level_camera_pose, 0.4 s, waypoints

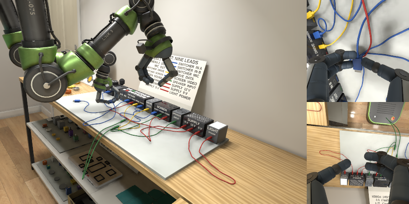R 17 171 658, -1 100 0, -82 -1 58, 25, tips 0 -22 130, 12 20 131, -12 21 131. L -187 389 1064, 37 92 15, -84 40 -38, 10, tips 0 14 127, 12 -10 130, -12 -14 132. Base. Camera 447, 2 33 95, 100 -7 0
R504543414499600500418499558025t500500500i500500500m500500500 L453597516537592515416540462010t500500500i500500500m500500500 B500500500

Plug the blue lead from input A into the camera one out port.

R504543415499600500418499557025 L436596535531593519407534484000t500486492i500511493m500515491
